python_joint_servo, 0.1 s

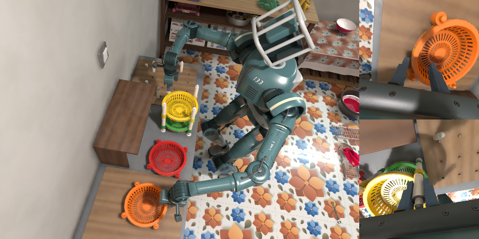R joints 88 40 -82 99 89 -97 81, 469 -170 215, 0 0 -100, -38 -93 0, 19. L joints 77 47 -84 53 -92 69 -104, 613 412 104, 23 -7 -97, 91 -33 24, 40. Torso joints 342. Base. Camera 714 675 1219, -20 -52 -83, -96 25 8
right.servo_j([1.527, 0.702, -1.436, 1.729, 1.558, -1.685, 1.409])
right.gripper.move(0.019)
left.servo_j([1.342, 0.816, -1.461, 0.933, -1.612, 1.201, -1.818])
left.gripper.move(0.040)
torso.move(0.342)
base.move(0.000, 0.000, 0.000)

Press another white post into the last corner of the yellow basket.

right.servo_j([1.531, 0.702, -1.436, 1.740, 1.554, -1.693, 1.420])
right.gripper.move(0.040)
left.servo_j([1.303, 0.793, -1.456, 0.889, -1.602, 1.161, -1.845])
torso.move(0.341)
